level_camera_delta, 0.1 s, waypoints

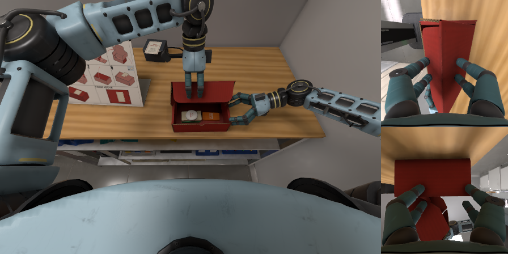R 170 437 296, -88 48 -1, 1 0 -100, 74, tips 19 -44 131, 19 46 131, -19 45 132, -19 -45 131. L 13 336 326, 3 99 -14, 0 14 99, 47, tips 18 29 130, 19 -34 131, -19 -32 131, -19 28 131. Base. Head 0 63. Camera 1358, 0 89 46, 100 0 0

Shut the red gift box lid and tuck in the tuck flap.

R502516501500500501501t500500500i500500500m500501499r500500500 L500513484518500499499t500500501i500500500m500503500r500500500 B500499500 E500500
